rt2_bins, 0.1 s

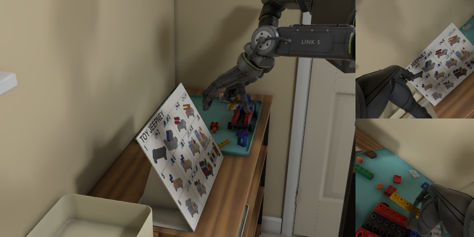R 316 -350 870, 4 6 -100, 86 -52 0, 5, tips 15 26 90, 15 50 91, 5 38 53, -8 36 47, -18 35 43. L 483 258 1119, 0 0 -100, -91 42 0, 81, tips 13 10 103, 18 -89 104, 3 -90 105, -11 -90 102, -24 -88 86. Base. Camera 722 1302 1570, -10 -91 -41, -99 12 -1

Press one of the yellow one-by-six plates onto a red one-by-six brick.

0 127 130 123 128 127 132 255 128 128 128 128 128 128 128 128 128 128 128 128 128 128 128 128 128 128 128 128 128 0 128 128 128 128 128 128 128 128 128 128 128 128 128 128 128 128 128 128
